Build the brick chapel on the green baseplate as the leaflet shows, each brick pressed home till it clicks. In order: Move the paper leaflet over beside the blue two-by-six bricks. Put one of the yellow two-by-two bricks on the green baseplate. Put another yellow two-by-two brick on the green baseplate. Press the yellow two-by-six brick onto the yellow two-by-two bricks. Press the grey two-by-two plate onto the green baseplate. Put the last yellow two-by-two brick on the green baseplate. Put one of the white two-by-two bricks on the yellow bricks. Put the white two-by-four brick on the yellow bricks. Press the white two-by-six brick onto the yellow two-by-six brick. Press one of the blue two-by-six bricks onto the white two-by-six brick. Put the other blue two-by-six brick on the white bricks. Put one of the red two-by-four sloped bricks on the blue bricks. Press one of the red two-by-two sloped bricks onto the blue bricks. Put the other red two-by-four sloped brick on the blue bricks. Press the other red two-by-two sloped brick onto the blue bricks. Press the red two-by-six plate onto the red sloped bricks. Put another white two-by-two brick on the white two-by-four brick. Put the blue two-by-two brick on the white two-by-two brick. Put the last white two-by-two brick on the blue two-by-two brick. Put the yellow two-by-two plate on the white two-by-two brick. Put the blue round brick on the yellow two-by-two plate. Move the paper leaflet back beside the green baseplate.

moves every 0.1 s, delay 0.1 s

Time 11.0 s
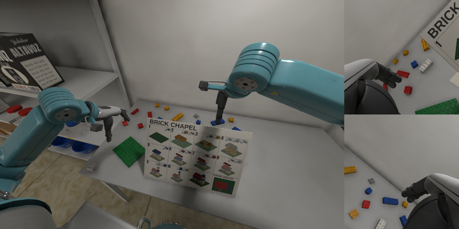C543 R543569335500600500532500595096t515488623i521606624m504606625e597537276 L443591333500600500467500405096t515512623i521394624m504394625e384581275 E519543

hold
E491501
E467502
E434504
E401506
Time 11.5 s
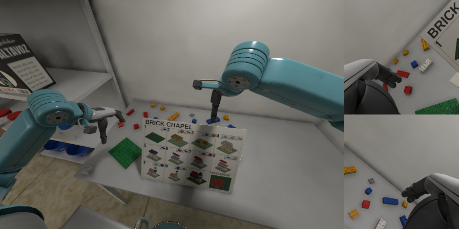C543 R535568338500600500525500597096t515488623i521606624m504606625e594536283 L435591328500600500475500403096t515512623i521394624m504394625e381581266 E515543

E379508
E371509
E378508
E400506
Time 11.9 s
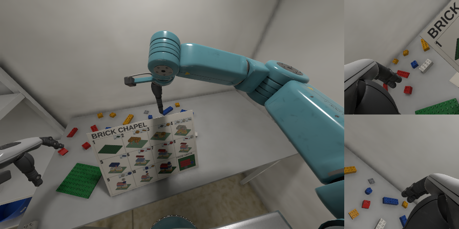C545 R479568343500600500474500597096t515488623i521606624m504606625e557536323 L397590285500600500525500403096t515512623i521394624m504394625e380581204 E485545

E434504
hold
hold
hold
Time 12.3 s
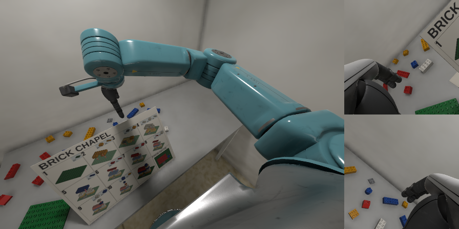C546 R448568333500600500448500585096t515488623i521606624m504606625e529536336 L386590254500600500552500414096t515512623i521394624m504394625e393580172 E469546

hold
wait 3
R500497500 L500497500
R500491500e502485498 L500492500e499490498
R500484499e504474496 L500485499e500480496
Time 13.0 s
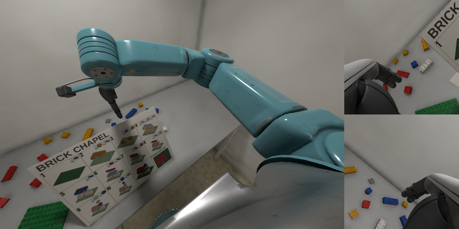C546 R448567332500600500447500585096t515488623i521606624m504606625e528535336 L386589253500600500552500415096t515512623i521394624m504394625e393580171 E468546

R501478499e505468495 L501479499e500474495
R501475499e504468495 L501474499e498471497
R500472500e504467494 L500471500e496470498
R500473500e503469495 L499473500e497471498
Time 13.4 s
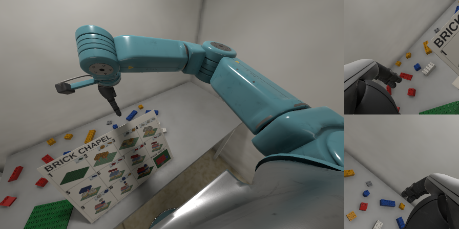C546 R446566334500600500447500585096t515488623i521606624m504606625e528531337 L385589255500600500552500415096t515512623i521394624m504394625e391578172 E468546

R500477500e503473495 L500477500e499474498
R500479500e502475495 L500479500e500476497
R500480500e502476496 L500480501e500476497
R500479500e502475496 L500479501e500476498
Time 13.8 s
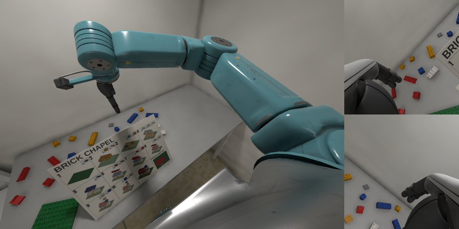C546 R445566337500600500447500585096t515488623i521606624m504606625e527528337 L383588258500600500552500415096t515512623i521394624m504394625e389576174 E468546

R500479500e502474496 L500478500e500475498
R500478500e502474496 L500478500e500475497
R500478501e502474496 L500479500e500474497
R500480501e502475496 L500480500e500475497
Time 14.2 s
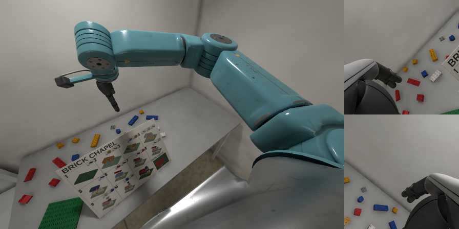C546 R443566339500600500447500585096t515488623i521606624m504606625e527527337 L382588260500600500552500415096t515512623i521394624m504394625e387575175 E468546

R499485500e501478497 L500484500e501478496
R499491500e501485498 L500491500e501483496
Re500493499
hold
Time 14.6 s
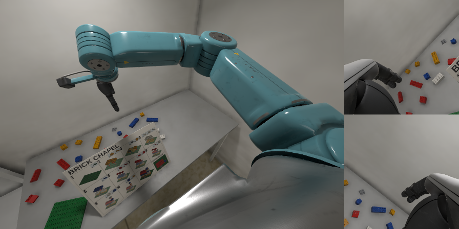C546 R442568340500600500447500585096t515488623i521606624m504606625e527526337 L381590261500600500552500415096t515512623i521394624m504394625e386574175 E468546

L500499501
hold
L500499500
B501498502
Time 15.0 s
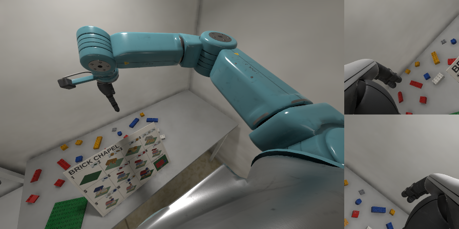C546 R442568340500600500447500585096t515488623i521606624m504606625e527526337 L381590261500600500552500415096t515512623i521394624m504394625e386573175 E468546

B505490512
B512478526
B520466540
B525456550
